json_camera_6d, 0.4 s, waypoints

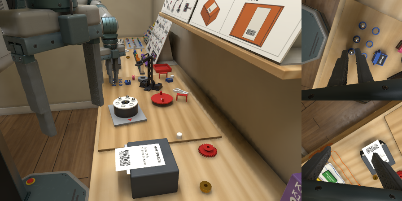R -131 19 359, 0 88 47, 51 -41 76, 97. L -184 -100 1023, 0 88 47, 77 -30 56, 17. Camera 433, 0 -88 -47
{"right": {"position": [-0.131, 0.019, 0.359], "rotation": [-0.862, -0.238, 0.448, 0.507, -0.410, 0.758], "gripper": 0.097}, "left": {"position": [-0.184, -0.100, 1.023], "rotation": [-0.638, -0.364, 0.679, 0.770, -0.301, 0.562], "gripper": 0.017}}

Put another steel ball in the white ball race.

{"right": {"position": [-0.131, 0.020, 0.358], "rotation": [-0.862, -0.238, 0.448, 0.508, -0.410, 0.758], "gripper": 0.097}, "left": {"position": [-0.184, -0.087, 1.029], "rotation": [-0.638, -0.361, 0.680, 0.770, -0.302, 0.562], "gripper": 0.017}}
